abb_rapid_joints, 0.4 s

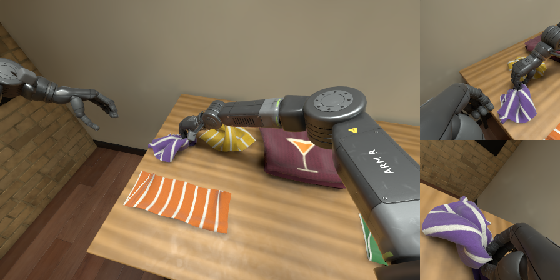R joints 91 7 -117 67 93 -22 9, 582 81 832, 5 8 -100, 58 81 9, 0, tips 16 42 124, 21 59 124, 5 53 126, -12 51 122, -28 53 109. L joints 84 66 -77 76 124 -68 -19, 520 330 1001, -25 -41 -88, -85 53 0, 53, tips 15 -13 124, 21 -81 125, 4 -81 125, -12 -81 122, -28 -83 109. Torso joints 285. Base. Head 0 46. Camera 110 -10 1373, 65 1 -76, 0 -100 -1
T_ROB_R: MoveAbsJ [91.5,6.5,-117.1,66.8,92.5,-22.4,9.4], vmax, fine, tool0;
T_ROB_R: g_MoveTo 0.0;
T_ROB_R: Set_thumb [16.3,42.2,123.9];
T_ROB_R: Set_index [21.3,58.6,124.1];
T_ROB_R: Set_middle [4.8,52.9,125.9];
T_ROB_R: Set_ring [-12.5,51.0,121.9];
T_ROB_R: Set_little [-27.9,53.1,109.0];
T_ROB_L: MoveAbsJ [84.0,66.2,-76.9,76.4,124.2,-68.3,-18.8], vmax, fine, tool0;
T_ROB_L: g_MoveTo 53.2;
T_ROB_L: Set_thumb [14.9,-12.5,124.2];
T_ROB_L: Set_index [20.8,-80.8,125.2];
T_ROB_L: Set_middle [3.9,-80.6,125.0];
T_ROB_L: Set_ring [-12.1,-81.4,122.0];
T_ROB_L: Set_little [-27.8,-82.8,109.4];
Set_torso [285.0];
Set_base [0.0,0.0,0.0];
Set_head [0.0,45.8];

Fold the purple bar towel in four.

T_ROB_R: MoveAbsJ [99.1,7.1,-113.7,70.8,97.8,-31.5,8.2], vmax, fine, tool0;
T_ROB_R: Set_thumb [18.8,68.7,111.0];
T_ROB_R: Set_index [20.5,47.8,119.8];
T_ROB_R: Set_middle [4.2,43.2,121.6];
T_ROB_R: Set_ring [-12.5,51.6,121.7];
T_ROB_R: Set_little [-27.9,53.6,109.0];
T_ROB_L: MoveAbsJ [83.4,67.0,-76.7,77.0,125.0,-67.6,-17.8], vmax, fine, tool0;
T_ROB_L: g_MoveTo 53.6;
T_ROB_L: Set_thumb [14.9,-12.3,124.2];
T_ROB_L: Set_ring [-12.5,-82.0,121.8];
T_ROB_L: Set_little [-27.6,-82.4,109.4];
